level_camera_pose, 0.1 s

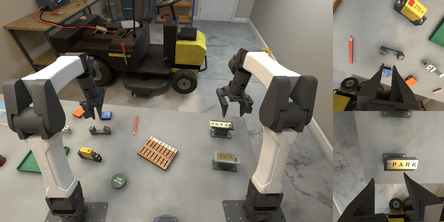R 287 525 482, -3 100 -3, -100 -4 -9, 75. L -300 533 474, -1 100 4, -100 0 -10, 24. Camera 646, 0 72 69, 100 0 0
R572631370497600497400496491075 L425633368499600504400500490024

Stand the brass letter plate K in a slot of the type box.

R572631370496600498400496492075 L427633369503600504401504488024
